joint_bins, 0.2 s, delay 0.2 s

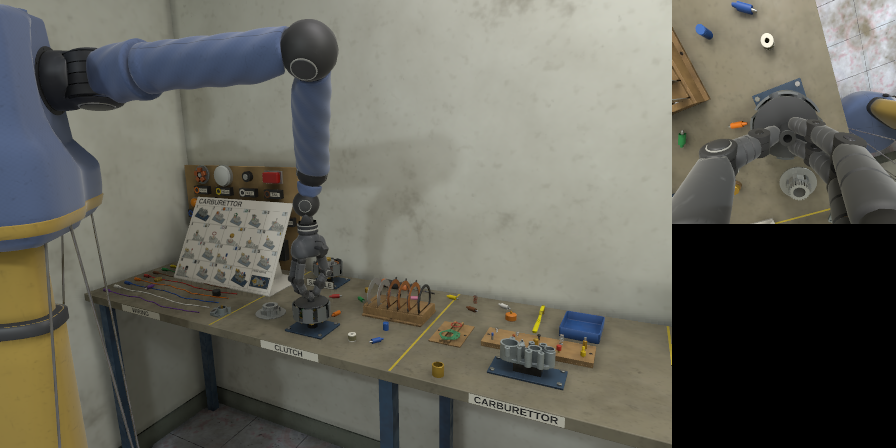R joints 79 118 -123 118 -48 -15 -36, 162 -739 120, 1 -1 -100, -50 87 -1, 9, tips 0 -16 176, 15 15 178, -15 16 178. Torso joints 932. Base. Camera -1207 -715 632, 97 -7 -22, -9 -100 -4

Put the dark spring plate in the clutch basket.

128 127 127 127 129 128 128 0 128 128 128 128 128 128 128 128 128 128 128 128 128
